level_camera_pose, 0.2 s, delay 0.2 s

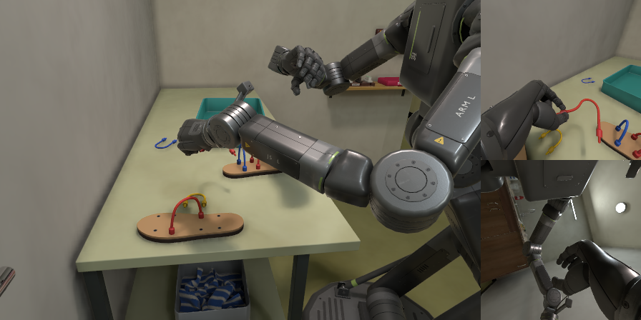R 149 156 744, -24 43 -87, 58 -65 -49, 27, tips 15 26 124, 21 68 125, 4 68 126, -12 69 122, -27 71 109. L -92 303 729, 5 75 66, 93 21 -31, 0, tips 16 -35 124, 16 -55 125, 7 -45 63, -10 -42 56, -22 -41 51. Base. Camera 454, 0 42 91, 100 -1 0
R537539436476543413558435451027t500500500i500500500m500500500r500500500l500500500 L477576432505575566593521469000t500500500i500500500m500500500r500500500l500500500 B500500500

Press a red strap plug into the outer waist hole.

R537539435t499500500 L486564431519570569577533445000t503481493i503516493
